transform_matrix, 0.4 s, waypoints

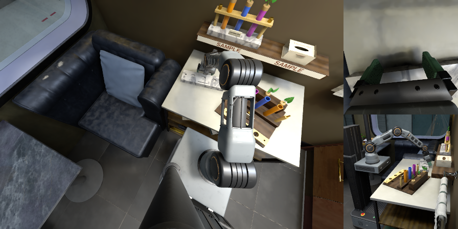R 637 260 40, 39 8 -92, 21 -98 0, 94. Base. Camera -9 194 701, 32 17 -93, 47 -88 0
matrix: 0.896 0.209 0.392 0.637 0.192 -0.978 0.081 0.260 0.400 0.002 -0.917 0.040; gripper: 0.094
base: 0.000 0.000 0.000

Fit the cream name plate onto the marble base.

matrix: 0.940 0.109 0.323 0.603 0.105 -0.994 0.030 0.205 0.325 0.005 -0.946 0.078
